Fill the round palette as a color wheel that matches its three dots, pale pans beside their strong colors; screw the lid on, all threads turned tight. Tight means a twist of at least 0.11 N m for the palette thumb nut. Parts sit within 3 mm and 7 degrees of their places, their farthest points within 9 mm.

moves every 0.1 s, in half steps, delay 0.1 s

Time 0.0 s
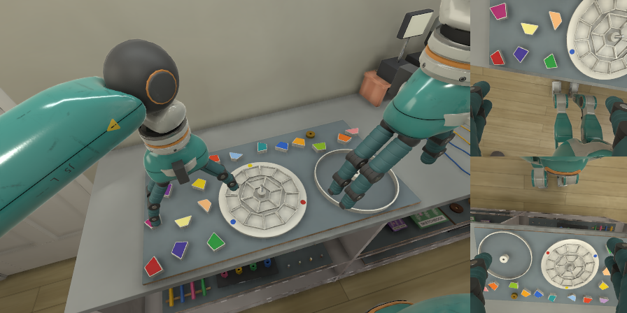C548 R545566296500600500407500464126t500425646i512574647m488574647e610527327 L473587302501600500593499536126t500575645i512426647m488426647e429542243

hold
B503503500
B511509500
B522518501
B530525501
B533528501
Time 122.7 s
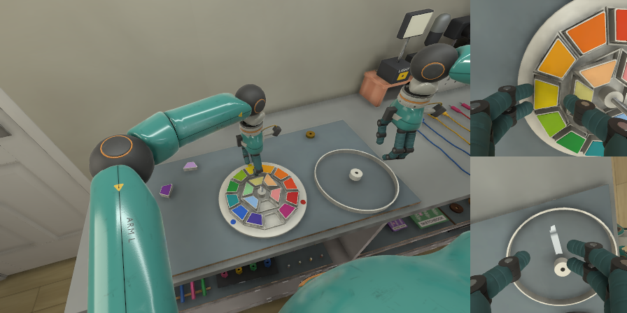C548 R593620357501600499502499400042t500470646i512529647m488529647e653556314 L504631356500600500522500402035t500526646i512475646m488474647e448565307

L550488445500516500500
L546502450498514499500t500503500m500497500e510490503
L531512468494510498500
L516514484493506500500
L505508494496502499500
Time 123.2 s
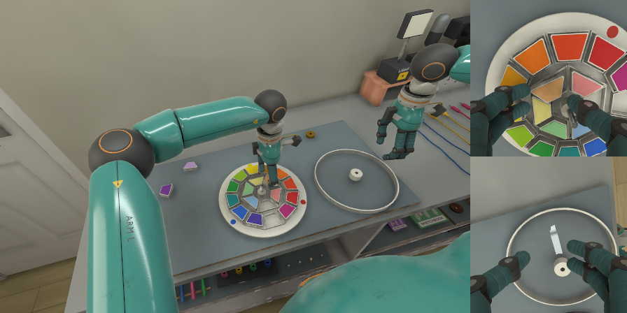C548 R593620357501600499502499400042t500470646i512529647m488529647e653556314 L512632347501600498513498401041t500530645i512471646m488471647e450563307

hold
hold
hold
L500506500
L501512498
L501512496
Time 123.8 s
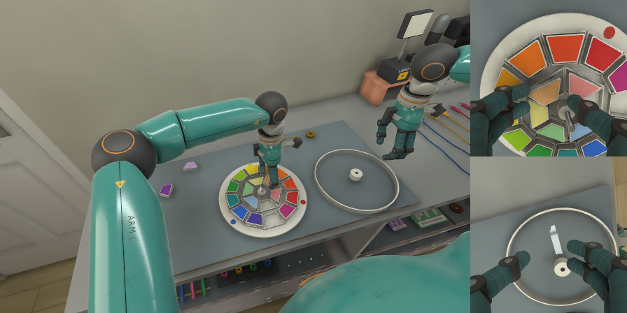C548 R593620357501600499502499400042t500470646i512529647m488529647e653556314 L512634346501600497513497401041t500530645i512471646m488471647e450564308

L502506494
L501502491498496499500
L503500490498492499500
L505500489500490500500
L507500490500490500500
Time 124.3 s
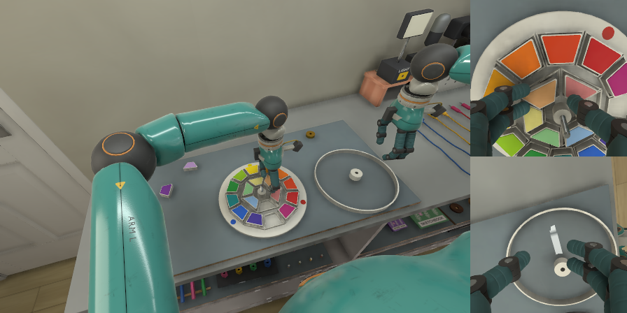C548 R593620357501600499502499400042t500470646i512529647m488529647e653556314 L513634344501600496516496401041t500530645i512471646m488471647e449564307

L506500492500490500500
L506500495500492500500
hold
L501500498500498500500
hold
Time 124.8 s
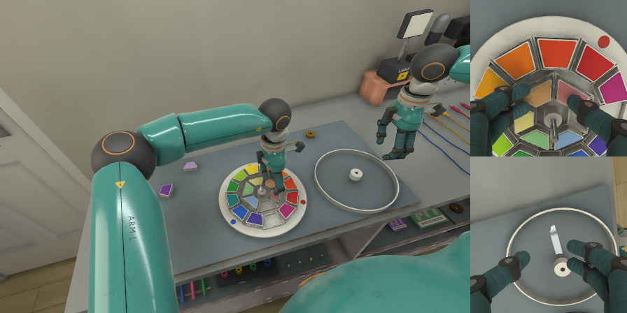C548 R593620357501600499502499400042t500470646i512529647m488529647e653556314 L514634343501600497523496403041t500530645i512471646m488471647e450564307

hold
L500486500503500502500t500497500i500503500m500503500
L497472500508500503500t500497499m500503499
L486456505506502502500t500498500m500503500
L468450514t500497500m500502500
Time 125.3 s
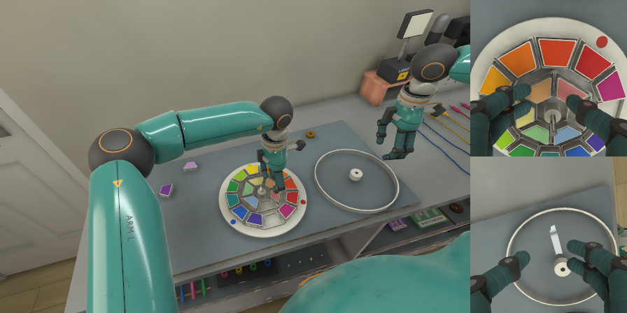C548 R593620357501600499502499400042t500470646i512529647m488529647e653556314 L514631343500600500523500403037t500527645i512474646m488473646e448560306

L436464528500504500500t500501500m500499500
L408486539500508500500t500500501m500501500
L387498547500508500500t500501500m500500501e450504477
L379502551500508500500m500501500
L375510553500510500500
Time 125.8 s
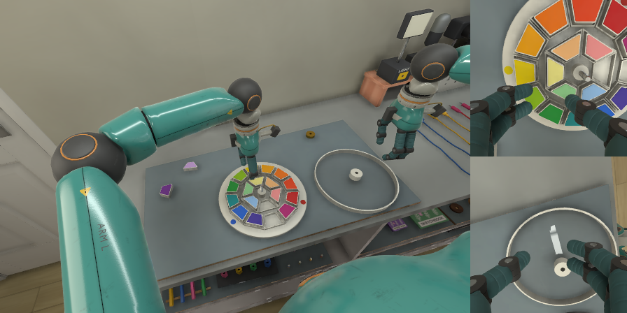C548 R592620357501600499502499400042t500470646i512529647m488529647e653556314 L492624353500600500518500402036t500527646i512474646m488474647e436560300

L375522553499510502500
L375532553500510503500
L379540551502510501500m500499500
L394540544502508501500
L411534537502506501500
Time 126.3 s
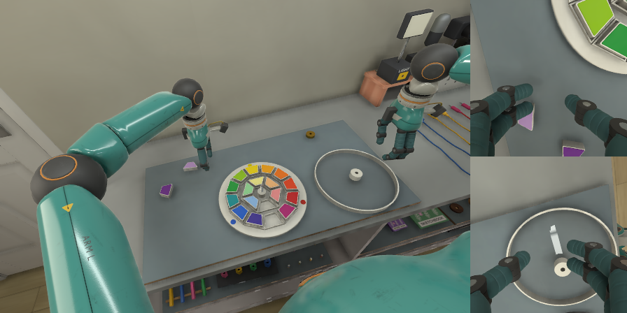C548 R593620357501600499502499400042t500470646i512529647m488529647e653556314 L459632367501600500509500400036t500527645i512474646m488474647e430568298

L445522525
L473510513500504500500
L492504504
hold
L500500500
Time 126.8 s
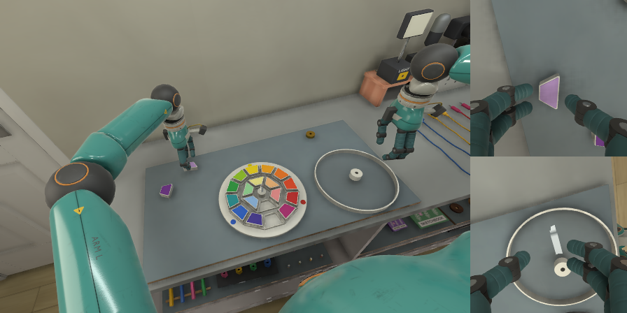C548 R593620357501600499502499400042t500470646i512529647m488529647e653556314 L449636372501600500506500400036t500527645i512474646m488474647e431571299

hold
L500500500
L500508500
L502516501502500501500
L502520501
L500518500t500497500i500503500m500503500
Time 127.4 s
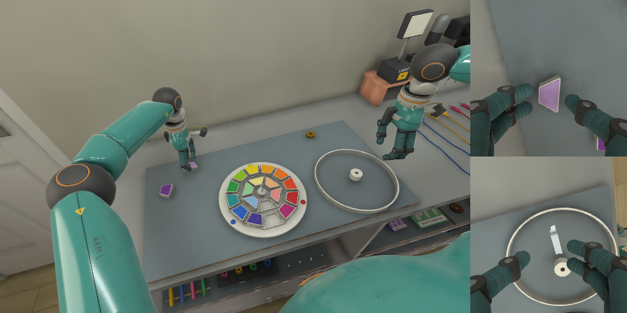C548 R593620357501600499502499400042t500470646i512529647m488529647e653556314 L449638372500600501506501400036t500527645i512474646m488474647e431573299

L500514500i500502500m500502500
L500510500i500503500m500503500
Lt500495500i500504500m500505500
Li500504500
Lt500495500i500504500m500505500
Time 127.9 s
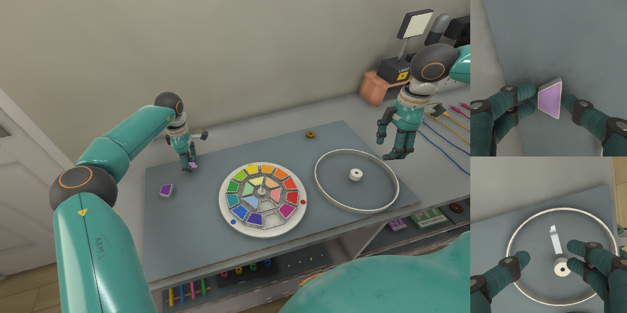C548 R593620357501600499502499400042t500470646i512529647m488529647e653556314 L449641372500600501506501400026t500522645i512479646m488479647e431574299

Lt500495500i500504500m500505500
Lt500501500i500505500m500502500
Lt500497499i500502499m500502499
Lt500494497i500504498m500504498
L501500498t500490497i500504498m500506498
L508498496i500505498
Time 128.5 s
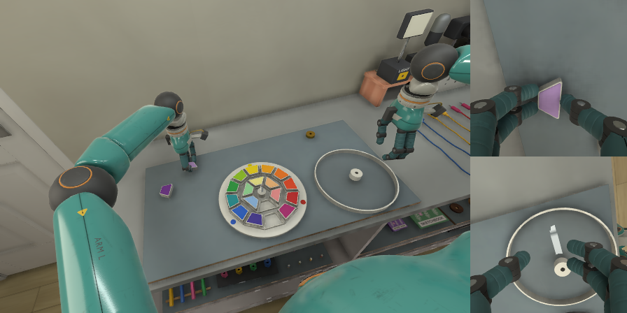C548 R593620357501600499502499400042t500470646i512529647m488529647e653556314 L449641372500600501506501400022t500520645i512481646m488481646e431574299

L518494488500498500500
L543482472500496500500i500506498
L568470453500494500500e484462484
L592456438500492500500e487456483
L604448427498490499500e495456489
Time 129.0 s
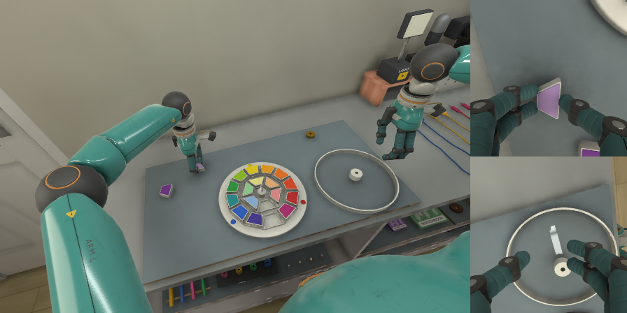C548 R592620357501600499502499400042t500470646i512529647m488529647e653556314 L460636364500600502509502400021t500519645i512481646m488481646e428567296

L608448425498490499500
L609452424498490499500
L609458424498490499500
L609472424498492499500
L606486428498492499500e542472520
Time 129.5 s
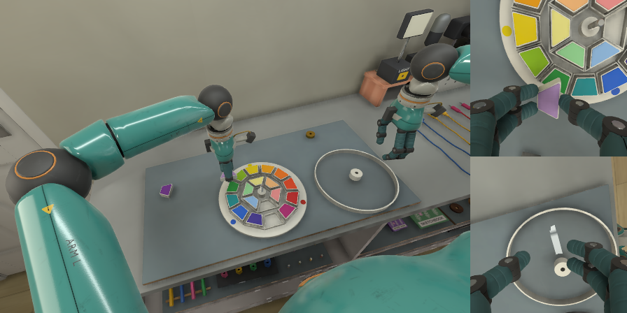C548 R593620357501600499502499400042t500470646i512529647m488529647e653556314 L489624343500600501518501402021t500519645i512481646m488481646e432558297

L597498434498490499500
L573516449
L548532468498496499500
L523534485
L506530495
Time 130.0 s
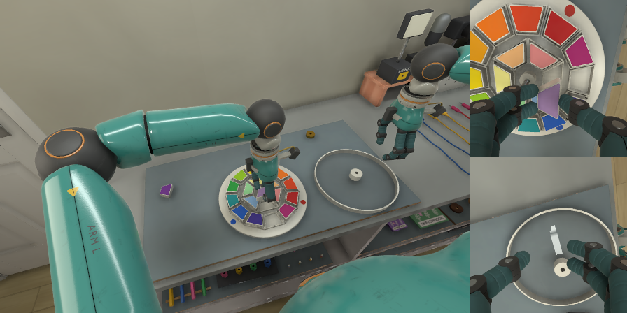C548 R593620357501600499502499400042t500470646i512529647m488529647e653556314 L508627329500600500524500403021t500519645i512481646m488481646e440557302

L500518500
L500506500
hold
hold
L499506502
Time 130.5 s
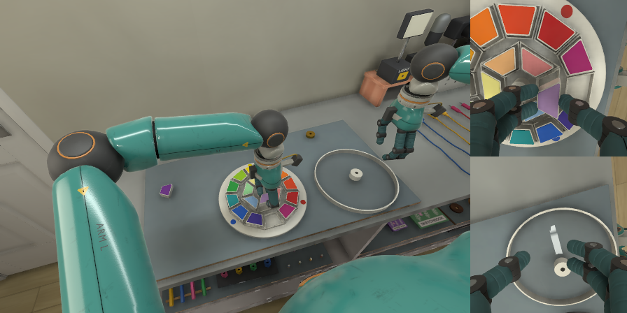C548 R593620357501600499502499400042t500470646i512529647m488529647e653556314 L509630329500600500524500403021t500519645i512481646m488481646e440558302

L499514502501502498500
L499522502
L499526502
L500526500
L500520500
